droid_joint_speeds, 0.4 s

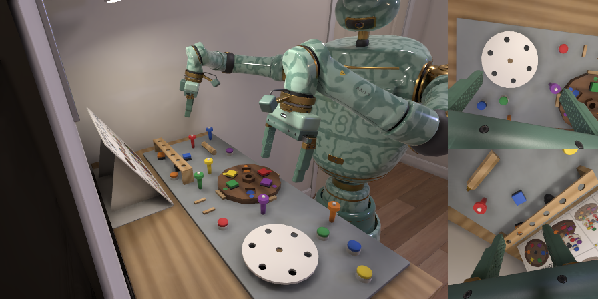R joints 104 80 -80 110 124 -123 -67, 457 -460 225, 19 -17 -97, 67 74 0, 54. L joints 92 13 -55 78 120 -142 -88, 591 72 255, 22 -7 -97, -31 -95 0, 110. Torso joints 285. Base. Camera 1019 376 550, -59 -67 -45, -73 68 -5

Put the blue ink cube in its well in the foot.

[-0.55, 0.14, -0.09, 0.01, -0.75, 0.98, -0.88, 0.51, 0.00, 0.00, 0.00, 0.00, 0.00, 0.00, 0.00, 0.00, 0.000, 0.000, 0.000, 0.000]
